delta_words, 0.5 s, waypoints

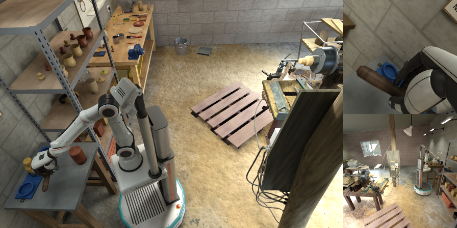R -862 1185 652, -19 98 2, -96 -18 -20, 26, tips 22 38 176, 30 86 178, 6 85 177, -18 80 172, -39 84 155. Base. Camera 1387, -4 72 69, 100 5 0

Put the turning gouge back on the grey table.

R left 37 down 117 away 27 tipnear 12 ccw 11 tipright 1 close 15t499529491i499487495m500491496r501496499 B500500500
